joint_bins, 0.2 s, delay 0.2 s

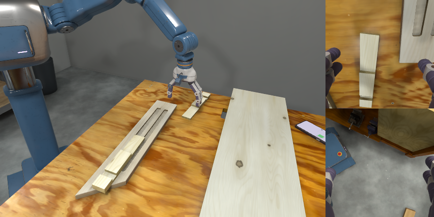R joints 171 60 102 -44 -58 31, 514 -397 210, 24 33 -92, 88 -47 6, 126, tips 0 -75 146, 12 74 147, -12 74 147. L joints 132 42 72 -39 -55 18, 553 551 84, -1 10 -100, -88 -48 -4, 114, tips 0 66 146, 12 -65 147, -12 -65 147. Torso joints 765. Camera 1152 16 532, -69 49 -53, 56 83 4

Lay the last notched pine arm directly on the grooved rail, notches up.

128 128 128 128 128 128 255 128 128 128 128 128 128 128 128 128 117 131 111 117 123 120 231 128 128 128 128 128 128 128 128 128 128
